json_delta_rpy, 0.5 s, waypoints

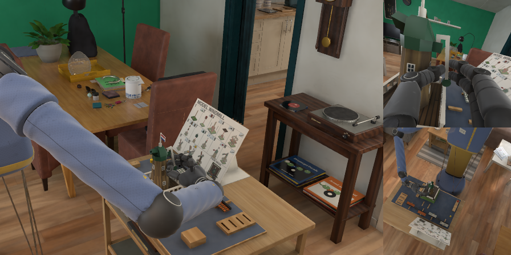R 715 -167 210, 5 100 0, 98 -5 17, 3, tips 0 -14 176, 15 11 178, -15 12 178. Base. Camera -174 -1420 1126, 55 71 -44, 80 -60 4

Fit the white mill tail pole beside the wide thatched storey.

{"arm": {"position": {"x": 0.1, "y": -1.1, "z": -0.2}, "grip": 0.06, "thumb": {"thumb_x": 0.0, "thumb_y": -2.1, "thumb_z": 0.0}, "index": {"index_x": 0.0, "index_y": 2.5, "index_z": 0.0}, "middle": {"middle_x": 0.0, "middle_y": 2.5, "middle_z": 0.0}}}
